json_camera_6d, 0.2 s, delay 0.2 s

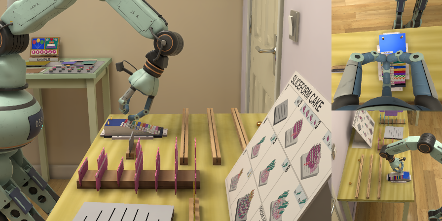R -121 9 1410, -52 81 26, 52 6 85, 8, tips 0 -9 133, 8 4 133, -15 9 145. Base. Camera 463, -2 -96 -27
{"arm": {"position": [-0.121, 0.009, 1.410], "rotation": [-0.678, -0.577, 0.456, 0.521, 0.060, 0.852], "gripper": 0.008, "thumb": [0.000, -0.009, 0.133], "index": [0.008, 0.004, 0.133], "middle": [-0.015, 0.009, 0.145]}, "base": [0.000, 0.000, 0.000]}

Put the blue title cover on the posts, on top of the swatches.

{"arm": {"position": [-0.116, 0.013, 1.368], "rotation": [-0.795, -0.373, 0.479, 0.553, -0.119, 0.825], "gripper": 0.008, "thumb": [0.000, -0.009, 0.133], "index": [0.008, 0.004, 0.133], "middle": [-0.015, 0.009, 0.147]}, "base": [0.000, 0.000, 0.000]}
